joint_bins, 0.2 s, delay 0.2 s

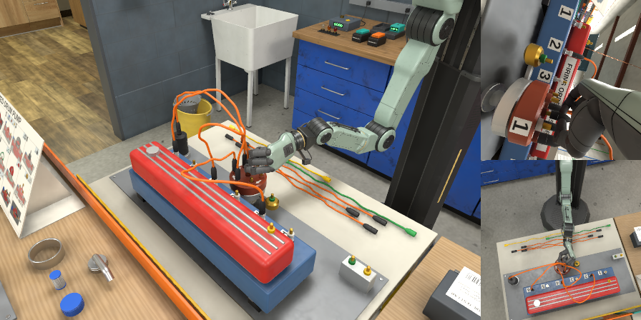R joints -18 12 106 -9 -36 -64, 752 153 958, 87 -40 -28, 46 88 16, 1, tips 21 42 127, 25 70 130, 8 55 75, -14 52 67. Torso joints 569. Base. Camera 982 1008 1618, -20 -78 -59, -97 25 -1

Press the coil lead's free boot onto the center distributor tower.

131 127 124 140 133 117 0 128 128 128 128 128 128 128 128 128 128 128 128 128 128 128 128
